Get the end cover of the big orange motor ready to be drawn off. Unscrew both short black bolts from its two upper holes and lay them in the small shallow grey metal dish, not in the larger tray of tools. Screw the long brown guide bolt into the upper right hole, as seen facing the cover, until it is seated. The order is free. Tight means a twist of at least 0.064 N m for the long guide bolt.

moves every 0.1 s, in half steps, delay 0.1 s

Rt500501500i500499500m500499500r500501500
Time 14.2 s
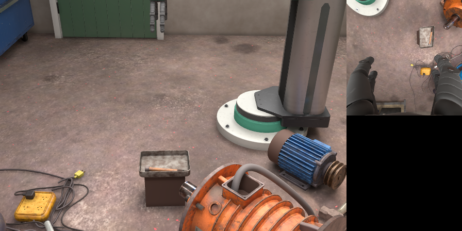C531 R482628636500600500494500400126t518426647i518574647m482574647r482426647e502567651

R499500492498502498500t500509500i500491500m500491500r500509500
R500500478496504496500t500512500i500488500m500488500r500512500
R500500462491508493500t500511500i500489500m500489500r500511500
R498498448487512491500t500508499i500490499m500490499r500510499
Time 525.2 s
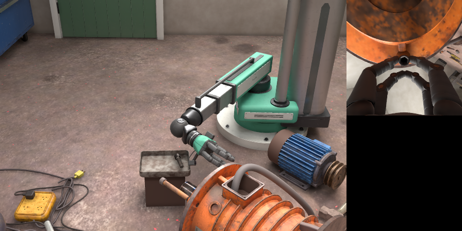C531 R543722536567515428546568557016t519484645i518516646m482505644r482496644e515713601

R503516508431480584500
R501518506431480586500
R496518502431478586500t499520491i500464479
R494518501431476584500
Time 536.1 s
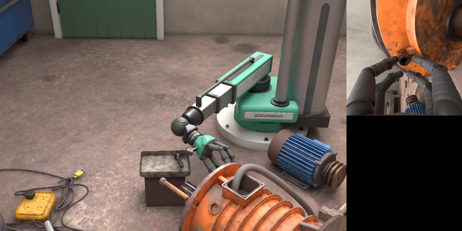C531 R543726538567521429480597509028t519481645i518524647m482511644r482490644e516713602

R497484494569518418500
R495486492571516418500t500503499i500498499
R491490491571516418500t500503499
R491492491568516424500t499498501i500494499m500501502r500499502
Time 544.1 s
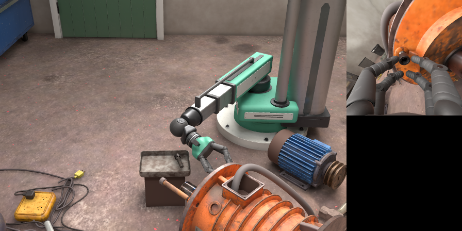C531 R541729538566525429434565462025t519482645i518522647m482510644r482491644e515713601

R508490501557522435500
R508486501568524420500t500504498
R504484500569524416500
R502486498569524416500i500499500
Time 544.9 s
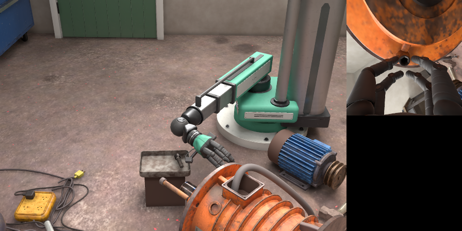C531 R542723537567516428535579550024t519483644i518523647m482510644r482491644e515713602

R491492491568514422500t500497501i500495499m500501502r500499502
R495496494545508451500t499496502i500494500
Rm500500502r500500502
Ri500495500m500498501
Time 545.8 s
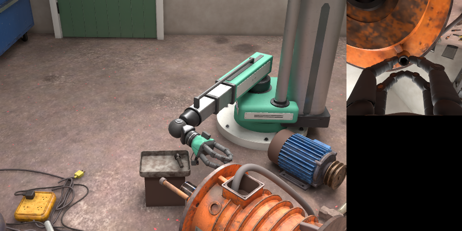C531 R541721535568513428566531568018t518482646i518517646m482506644r482495644e514713600

R503504506470494536500
R507506509443488567500t500522490
R507510511430484580500
R505512509429482582500
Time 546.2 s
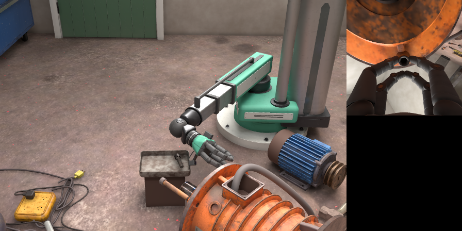C531 R542722536568515428552561560018t519483645i518517646m482505644r482496643e515713601

R503516508429480584500
R501516508431480584500t499520490i500463479
R501516506431476584500
R501516506431474584500t499520490i501466480
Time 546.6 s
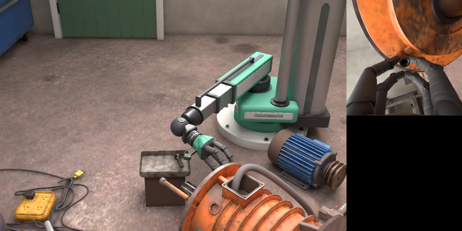C531 R542725537566520428492598519015t520484645i518515646m482505644r482496643e516713602

R498518504431474584500
R496516504436474578500t499515493i501474486m500479488r500521488
R498512504461482549500t499505498i500491497m500492497r500508497
Rt499500500i500501500m500501500r500499500
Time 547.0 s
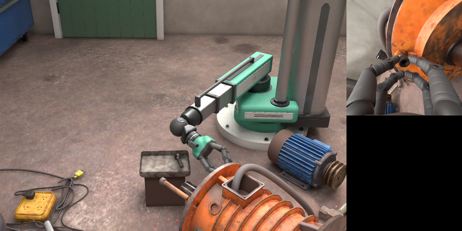C531 R541728537566524429438571467015t520484645i518515646m482505644r482496643e515713601

Rt499499500i500502500m500502500r500498500
Rt500498500i500503500m500503500r500497500
Rt500497500i500503500m500504500r500497500
R500502500500500500500t500495500i500504499m500511501r500488501
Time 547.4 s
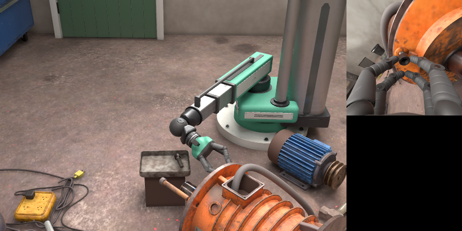C531 R541728538566525430434564461022t520481646i518519647m482508644r482493644e515713601

Rt499496501m500511502r500488502
Rt499499501i500502500m500510502r500489502
Rr500494501
R500500500505502493500m500503501r500496501
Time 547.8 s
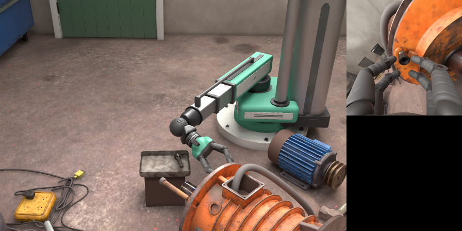C531 R541729538566526430434564461030t519476646i518522646m482518646r482482646e515713601

R504496502528512465500
R508490503555522435500m500501500
R508486501566524420500m500501500
R506484499567524418500
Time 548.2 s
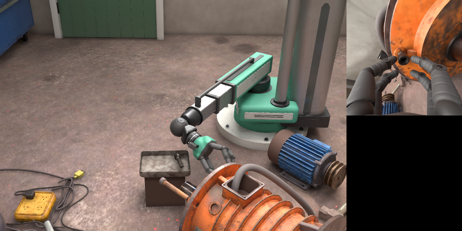C531 R542728538566524429451585483028t519477647i518522647m482521647r482478647e515713602

R504486498569522418500
R502482496569522418500
R497484494569520418500
R493486493571518416500
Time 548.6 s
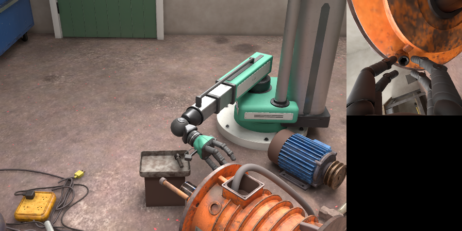C531 R543724537567518428513593535029t519477647i518522647m482522647r482478647e516713602

R491490491571516418500
R491492491566514424500t500504500i500496500m500496500r500505500
R493496495541510453500t500505500i500495500m500495500
R498498498514504482500t500505500i500495500m500495500r500505500
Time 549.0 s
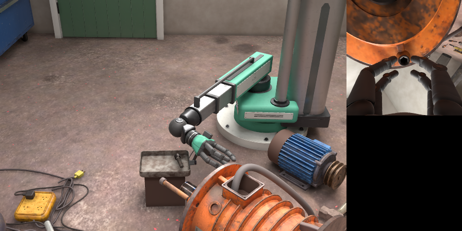C531 R541721536568514428563540567028t519478647i518522647m482521647r482478647e514713600

Rt500505500i500495500m500495500r500505500
Rt499500500i500499500m500495500r500505500
Rt500499500m500495500r500505500
Rm500495500r500505500
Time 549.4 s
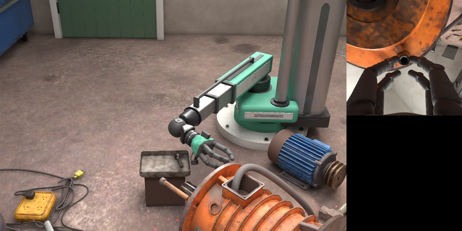C531 R540721535568513428567531568020t519482647i518518647m482515647r482485647e513713600

Rt500508498i500491497m500493497r500507497
Rt500517493i500477490m500482490r500519490
Rt500525488i500466482m500472483r500528482
R500502500494498505500t500526487i500464480m500474484r500526483
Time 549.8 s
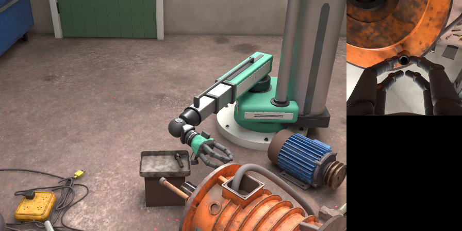C531 R541721535568513428566531568018t518483647i518517647m482507644r482493644e514713600

R505504506470494534500r500524485
R509508509443488565500
R509510509430484580500
R507512509431482584500t499524488
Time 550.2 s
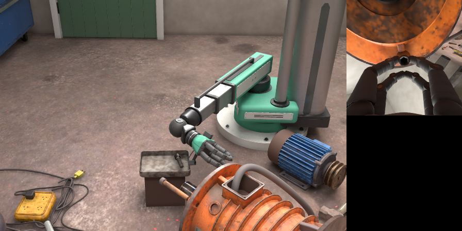C531 R541722536568514428552561560015t519484646i518516646m482505642r482495643e514713601

R505514508431480584500
R503516506431478584500
R500518504431478584500
R498520502431476584500
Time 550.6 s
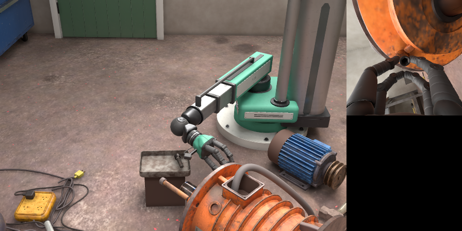C531 R542725538567520428492598519016t519485645i518517647m482505642r482495643e515713602

R494518501431474584500t499522490i500463479
R492516499436474578500t499517493i500471486m500482490r500519490
R496512498463484548500t500506498i500490496m500493497r500507497
R500508498488494517500t500499500i500501500m500501500r500499500
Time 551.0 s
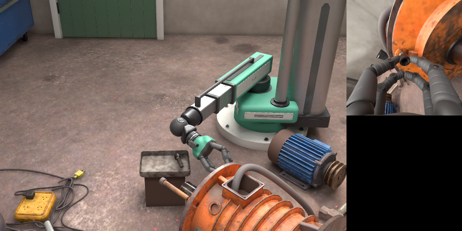C531 R541728538566524429438571466016t519485645i518517647m482505643r482495643e515713602

Rt500498500i500502500m500502500r500498500
Rt499497500i500503500m500503500r500497500
R500502498t500497500i500504500m500503500r500497500
Rt499495500m500510502r500490502
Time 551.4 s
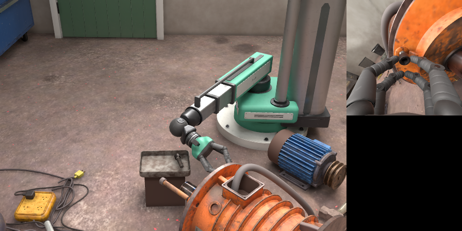C531 R541729538566525430434564461022t520481646i518519647m482508643r482492643e515713601

Rt499494500i500502499m500511502r500489502
Rt499497500m500511502r500489502
Rt500501501m500507502r500493502
R500500500506502495500t500502501
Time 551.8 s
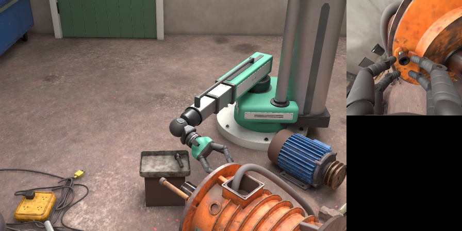C531 R541729538566525430434564461030t519476646i518522647m482518645r482482645e514713601

R504496502530512466500m500502501r500498501
R508490503555522435500
R508486503566524420500
R506484501567524418500
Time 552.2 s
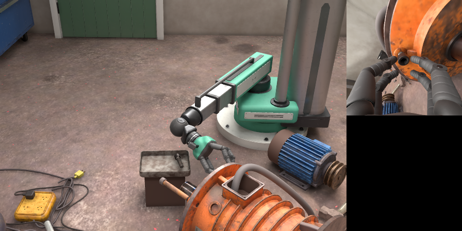C531 R542728538566524429451585483028t519478647i518521646m482521646r482479647e515713602

R504484498569522418500
R500484496569522416500
R495484494569520418500m500501500
R495486492571518418500
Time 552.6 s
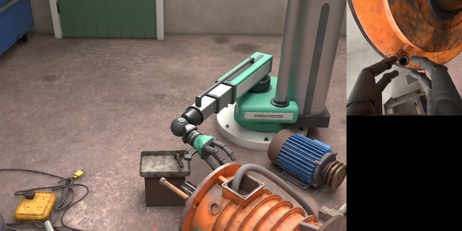C531 R542724538567518428513593535028t519478647i518522646m482521646r482478647e516713602

R493488491571516418500
R491490491566514424500t500505500i500497500m500496500r500504500
R493496493543508453500t500506500i500496500r500505500
Ri500496500m500496500r500505500
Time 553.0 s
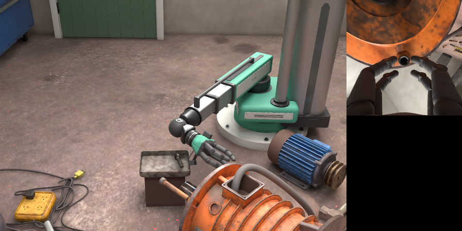C531 R541721536568513428563540567027t519478647i518522646m482522646r482479647e514713601

R500500500502500498500t500501500i500496500m500496500r500505500
Ri500496500m500496500r500505500
Ri500501500m500496500r500505500
Ri500501500m500496500r500505500
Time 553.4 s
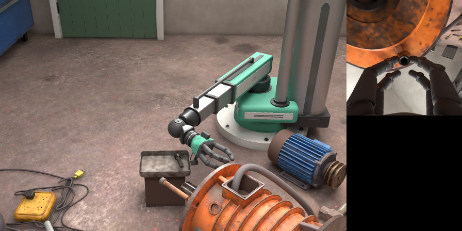C531 R540721535568513428566531568021t519481647i518518647m482517646r482485647e513713600

Rm500496500
Rm500496500
Rt500510496i500487496m500489496r500511495
Rt500516493i500479491m500482491r500519490
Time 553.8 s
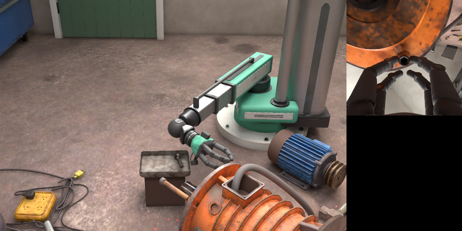C531 R540721535568513428566531568022t519481647i518519647m482512646r482489647e513713600

Rt500513495i500483494m500488494r500514493
R502500502494500505500t500513495m500490495
R505502506470494534500i500483493r500511495
R509506509443488565500i500482493m500489495
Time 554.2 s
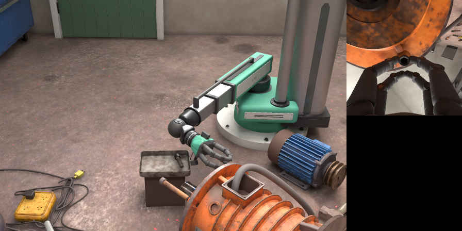C531 R540721536568513428566533568017t519483646i518517646m482507644r482495644e513713600

R509512509432484580500t499511496i500483494m500491496r500510496
R507514509431482584500t499514495i500480492m500488494r500513494
R505516508431480584500t499517493i500476489m500484491r500517491
R502516504431480584500t499519492i500473487m500481490r500520489
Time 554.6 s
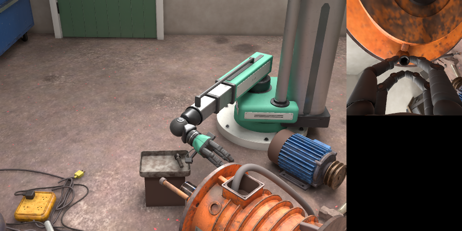C531 R542723538567517428524587543017t519483646i518517647m482507644r482495644e515713602

R498518502431478584500t499521490i500470484m500478487r500522486
R496518500433476584500t499523489i500466481m500475485r500525484
R492518497433474584500t499523489i500464479m500474484r500526483
R491516495436476578500t499518493i500472486m500480489r500520488
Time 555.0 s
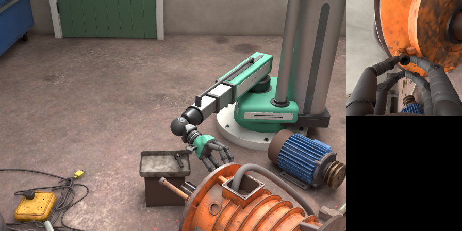C531 R542726538567522429461592492017t519485645i518517647m482506644r482496644e515713603

R494510497461484549500t500506498i500490497m500493497r500507497
R498506498486494518500t500499500i500501500m500501500r500499500
R500504498498500504500t500498500i500502500m500502500r500498500
Rt500497500i500503500m500503500r500497500
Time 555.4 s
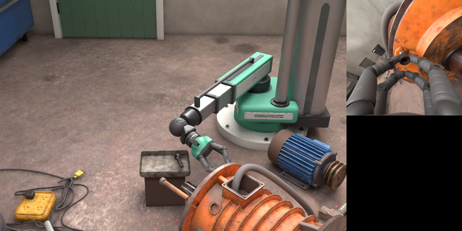C531 R541728538566525430434564461019t519483646i518518647m482507644r482495644e514713602

Rt500497500i500504500m500504500r500496500
Rt499494500m500510501r500487501
Rt499494500i500502499m500511502r500487502
Rt499497500r500488502
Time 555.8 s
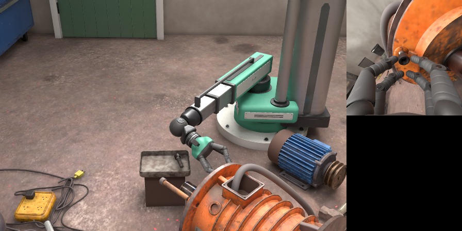C531 R541729538566525429434564461027t519479646i518522647m482512644r482490644e515713602

Rt500501500m500505501
Rt500503501m500503501
hold
hold
hold
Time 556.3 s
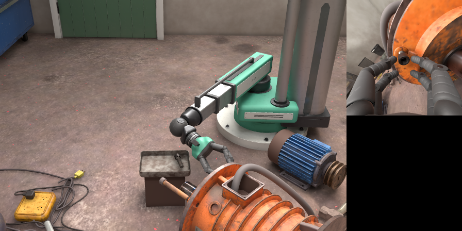C531 R541729538566526429434564462028t518478647i518522646m482522647r482479646e515713602

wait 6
R504494502528510467500
R508488503559522431500
R508486503569526418500
R506484501569524418500
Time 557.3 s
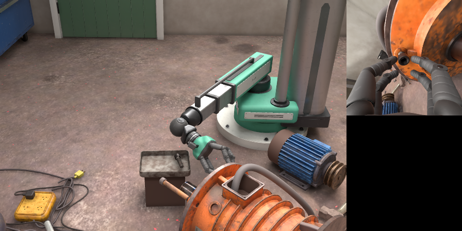C531 R542728538567523429451585482028t518478647i518522646m482522647r482479646e515713602

R504484498567522418500
R500484496569522418500
R495484494569520416500
R493486493569518418500
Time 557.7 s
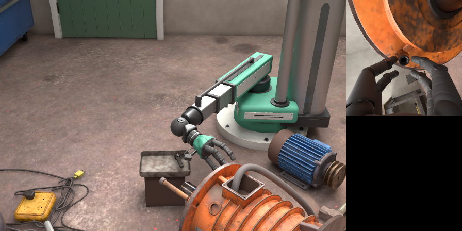C531 R542724538567518428513593535028t518478647i518522646m482522647r482479646e515713602

R493490489571516418500
R491490489568514424500t500505500i500497501m500496500r500503501
R493494495543508453500t500506500i500496501m500495500r500504501
R498498498t500506500i500495500m500495500r500505500
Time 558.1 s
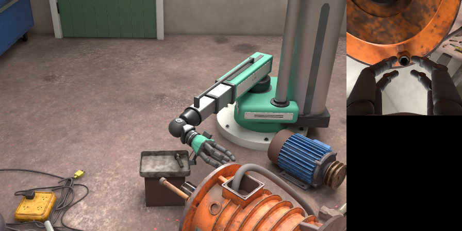C531 R541721536568513428563540567027t518479647i518522646m482521647r482479646e513713600

Rt500501500i500494500m500495500r500506500
R502500500500500500500i500498500m500495500r500506500
Rm500495500r500506500
Rt500503499i500497499m500497500r500503500
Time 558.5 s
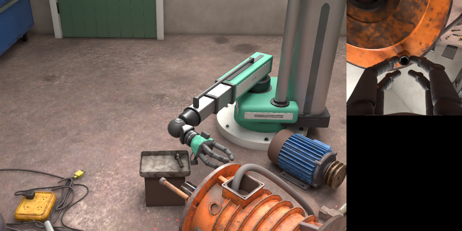C531 R540721536568513428566531568021t518482647i518519647m482515647r482485647e513713600

Rt500512496i500484494m500488495r500513494
R500500500t500521491i500472487m500476487r500524487
Rt500527486i500463479m500469480r500531480
R500500500495500507500i500464480m500475484r500525484
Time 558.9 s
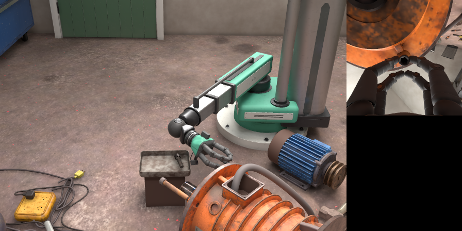C531 R540721536568513428566531568018t519483647i518517647m482506644r482495644e513713600

R505504506470494536500t500526487i500463480m500475485
R509508509443488565500m500475485
R509512511432484580500
R507514509429482584500
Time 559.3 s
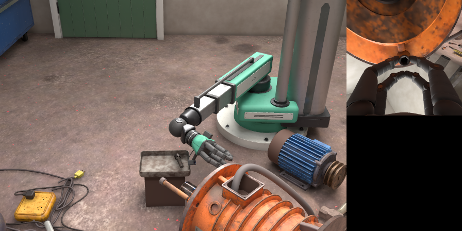C531 R541722536567514428552561560016t519484646i518517647m482505643r482496643e514713601

R505516508429480584500
R501518506431478584500
R498520504431478586500i500462478
R494520501431476586500
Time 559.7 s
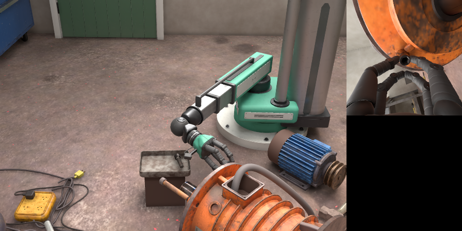C531 R542725538567519428493598519017t519485646i518518648m482505643r482495643e515713602

R492518499433474584500
R490516497438476577500t499518492i500470485m500481489r500519489
R492510497461486549500t500506498i500489496m500493497r500507497
R496506498486496518500t500499500i500501500m500501500r500499500
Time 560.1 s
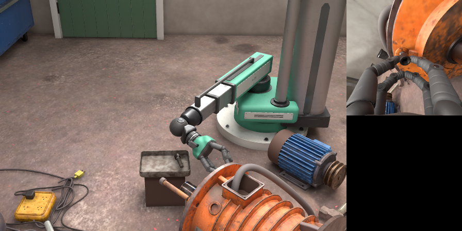C531 R541728538567524430439572467017t519485646i518518648m482505643r482495643e515713602

R498504498498500504500t500498500i500502500m500502500r500498500
Rt500498500i500503500m500503500r500497500
Rt500497500i500504500m500503500r500496500
Rt499495500i500504500m500510502r500489502
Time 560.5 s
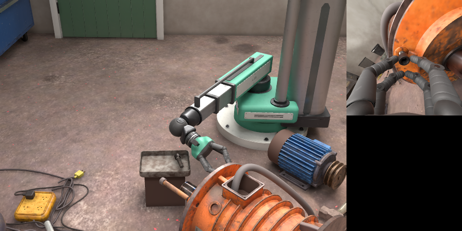C531 R540729538566525429434564461023t520481647i518520648m482508644r482493643e514713602

Rt499495500i500502499m500511503r500488503
Rm500510503r500489503
Rt499501500m500506502
R502498502506502495500m500504500
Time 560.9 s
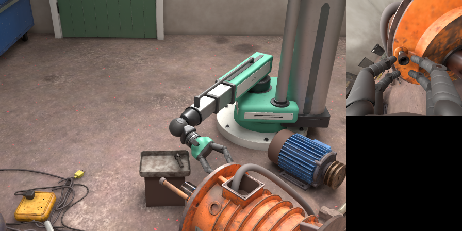C531 R540729538566525429434564461030t519476647i518522647m482518646r482482646e514713602

R504494504528510467500t500502500m500502500r500498500
R508490503555520433500
R508488501566526420500m500501500
R506484499567526418500
